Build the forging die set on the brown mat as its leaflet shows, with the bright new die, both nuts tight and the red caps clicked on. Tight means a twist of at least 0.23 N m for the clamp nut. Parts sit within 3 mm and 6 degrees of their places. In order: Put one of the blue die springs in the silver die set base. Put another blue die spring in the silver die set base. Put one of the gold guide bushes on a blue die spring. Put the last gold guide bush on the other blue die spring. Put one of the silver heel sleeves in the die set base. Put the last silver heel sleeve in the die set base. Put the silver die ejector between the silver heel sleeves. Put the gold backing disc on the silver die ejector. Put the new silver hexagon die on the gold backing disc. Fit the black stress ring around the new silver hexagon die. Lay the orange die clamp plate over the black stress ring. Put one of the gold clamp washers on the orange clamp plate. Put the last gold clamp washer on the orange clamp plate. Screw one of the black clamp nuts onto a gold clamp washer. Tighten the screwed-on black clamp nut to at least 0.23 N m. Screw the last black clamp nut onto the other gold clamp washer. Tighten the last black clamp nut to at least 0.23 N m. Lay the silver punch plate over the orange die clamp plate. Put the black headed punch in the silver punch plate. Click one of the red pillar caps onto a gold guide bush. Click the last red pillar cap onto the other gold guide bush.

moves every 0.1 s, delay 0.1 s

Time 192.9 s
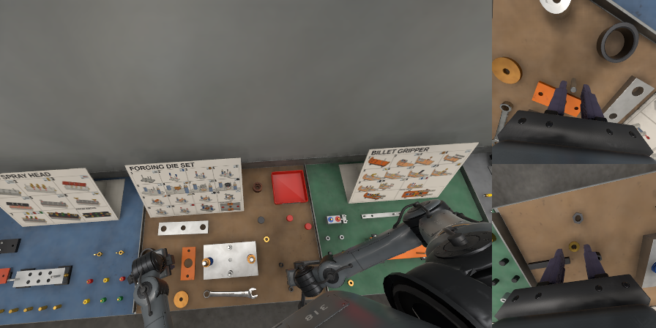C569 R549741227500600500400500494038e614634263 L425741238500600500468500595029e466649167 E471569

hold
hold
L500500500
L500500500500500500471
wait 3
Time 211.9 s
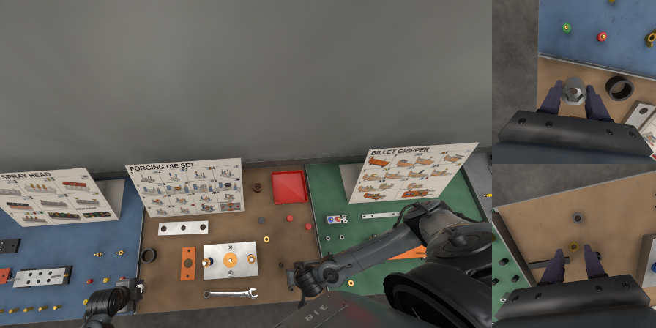C569 R549741227500600500400500494038e614634263 L404729214499600500489499599044e464647155 E471569

L551493487500481499500
L552494492500478500500
L552493496500475500500
L551493500500473500500
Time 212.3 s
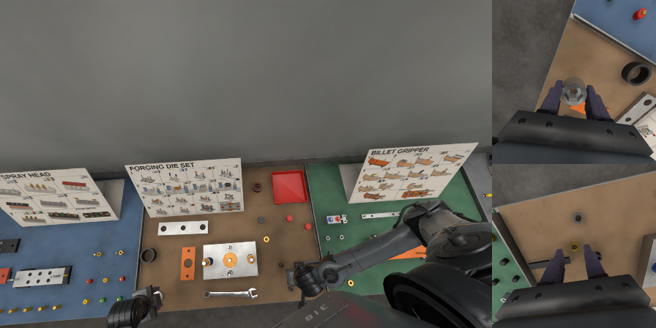C569 R549741226500600500400500494038e614634263 L426726209500600500459500591044e478639143 E471569

L552493506500471500500e505483472
L551492510500470500500e493487477
L550492516500470500500e481494485
L548492520500471500500e471502495
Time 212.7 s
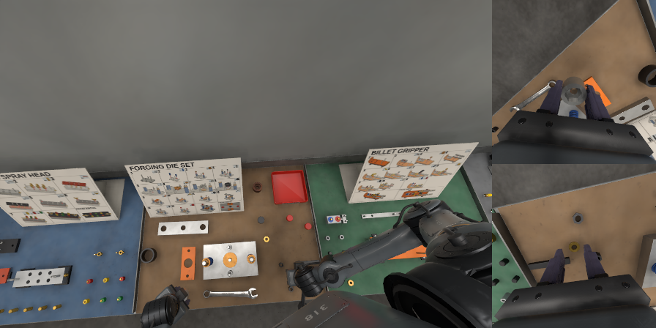C569 R549743228500600500400500494038e613636264 L448725212500600500423500564044e475636133 E471569

L547493525500472499500e466511508
L545493528500474499500e465517521
L542493532500476499500
L539495534500479499500
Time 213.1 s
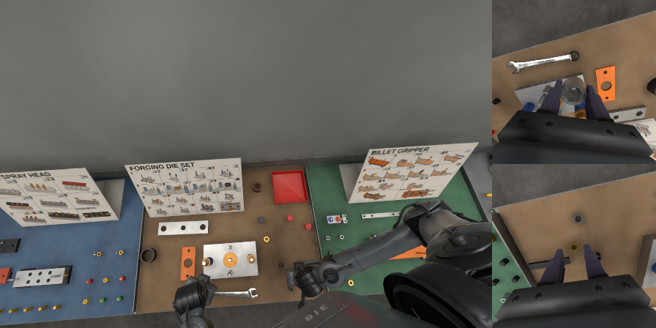C569 R549740226500600500400500494038e614634263 L469720223500600500404500528044e460640140 E471569

L534506533500484500500
L528518530500488500500
L520523522500493499500
L512521514500496499500
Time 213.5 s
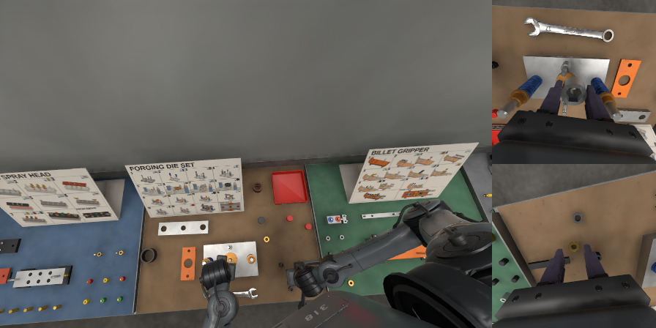C569 R549741227500600500400500494038e614634263 L483725236500600500400500505044e464647156 E471569

L504512507
L501503502
hold
hold
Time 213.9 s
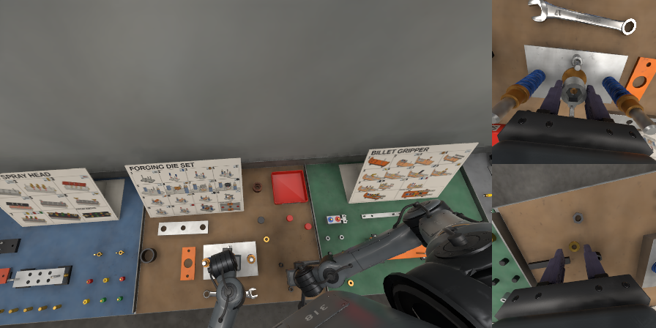C569 R549741227500600500400500494038e614634263 L485729239501600500400501503044e468647158 E471569

hold
hold
hold
L499505500500500501500
L499510501
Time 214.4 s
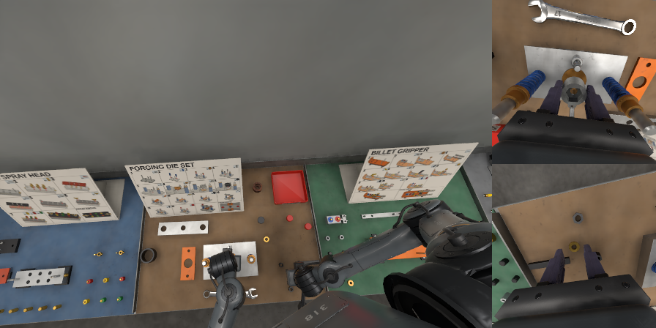C569 R549741226500600500400500494038e614634263 L485729239500600500400500503044e468647158 E471569

L500510501
L500509500
L500510500
L500510500
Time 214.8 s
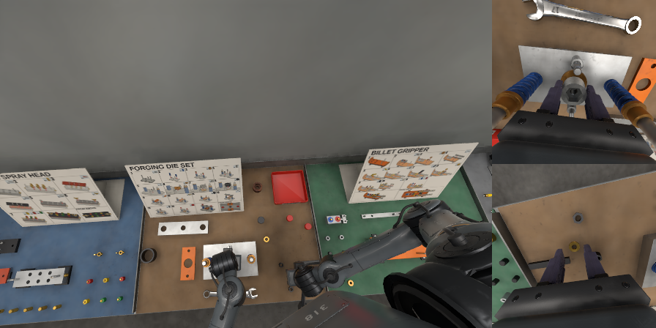C569 R549741226500600500400500494038e614634263 L484734239500600500400500503044e471647159 E471569

L500506500
hold
hold
L500500500500500500528
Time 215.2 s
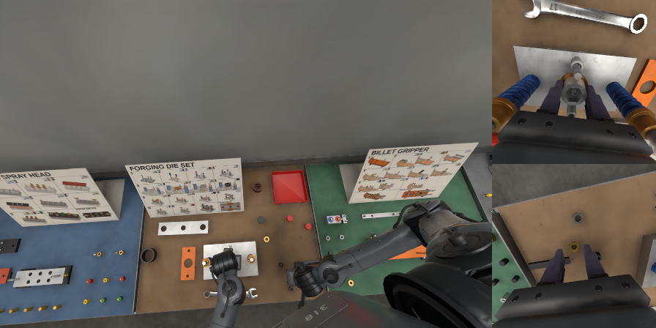C569 R549741227500600500400500494038e614634263 L484737239500600500400500503044e472647159 E471569

hold
hold
hold
hold
L500497500
